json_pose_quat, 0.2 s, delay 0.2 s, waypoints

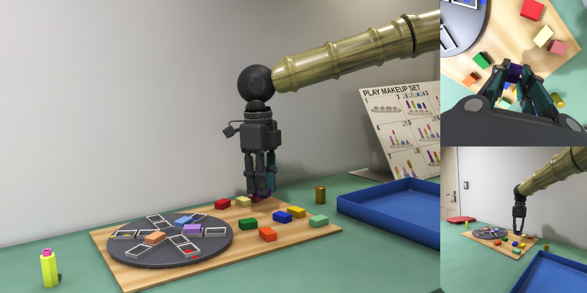R 842 -150 83, -1 0 -100, 26 -96 0, 23. Camera 142 492 371, 78 -59 -20, -61 -79 -5
{"arm": {"position": [0.842, -0.150, 0.083], "rotation": [0.002, 0.991, 0.133, -0.005], "gripper": 0.023}}

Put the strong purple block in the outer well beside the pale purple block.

{"arm": {"position": [0.829, -0.066, 0.083], "rotation": [0.000, 0.961, 0.276, -0.003], "gripper": 0.014}}
